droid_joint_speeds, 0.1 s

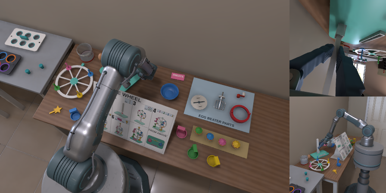R joints 6 59 98 89 53 -153, 655 132 97, 31 77 -56, -93 37 0, 13. Torso joints 248. Base. Camera 41 -287 1161, 39 19 -90, 37 -93 -3

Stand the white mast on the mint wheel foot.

[0.00, 0.11, -0.04, 0.05, 0.00, -0.08, 1.00, 0.000, 0.000, 0.000, 0.00]
